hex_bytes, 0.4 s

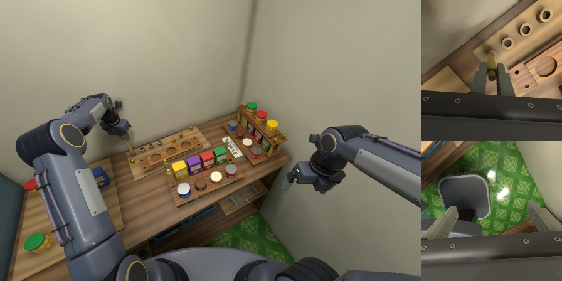R 293 493 253, 0 100 0, 100 0 -1, 110. L -417 591 574, 3 99 13, 98 0 -18, 14. Base. Head 1 46. Camera 726, 0 73 69, 100 0 0

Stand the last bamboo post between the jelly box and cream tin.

80080080080080080000088FA7F55A7D97FE8E6FF0800800800800800
